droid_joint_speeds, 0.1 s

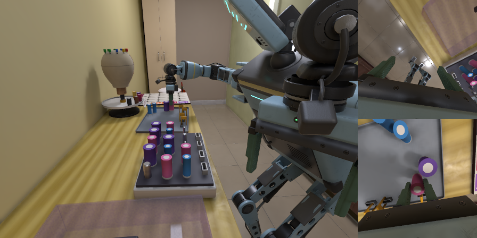R joints 125 96 -85 99 -89 96 -158, 383 -597 74, 0 0 -100, -31 -95 0, 31. L joints 19 125 31 119 126 -84 69, 404 331 219, 0 0 -100, 47 -88 0, 110. Torso joints 313. Base. Camera 619 498 414, -23 -90 -38, -97 26 -2

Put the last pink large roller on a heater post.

[0.19, -0.15, 0.50, -0.15, 0.06, 0.69, 0.02, 0.75, 0.00, 0.00, 0.00, 0.00, 0.00, 0.00, 0.00, 0.00, 0.000, 0.000, 0.000, 0.00]
